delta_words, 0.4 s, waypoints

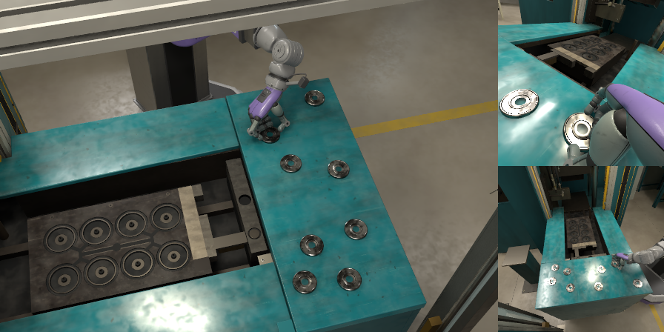R 69 1329 1031, 24 90 -36, -86 3 -50, 27, tips 16 15 108, 16 79 106, 6 36 86, -9 32 78, -18 32 70. Base. Camera 1475, 1 82 57, 100 -1 0

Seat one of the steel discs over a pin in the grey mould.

R left 2 up 5 near 2 close 16t500506499i501495498m500498495r500499496l501500497 B500500500
